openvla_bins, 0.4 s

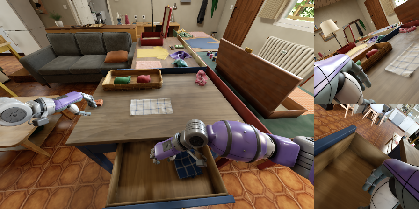R 28 250 468, 2 70 71, -100 7 -5, 34, tips 15 22 124, 21 71 125, 4 71 125, -12 72 122. L -308 22 485, 25 47 85, -32 87 -38, 26, tips 15 -26 124, 21 -67 126, 4 -68 125, -13 -68 122. Base. Head -5 45. Camera 1265, 0 -71 -71

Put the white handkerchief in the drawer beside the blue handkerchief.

121 120 121 127 126 130 91 128 128 128 128 128 128 128 128 128 128 128 128 128 128 128 128 128 128 70 128 128 128 128 128 128 128 128 128 128 128 128 128 128 128 128 128
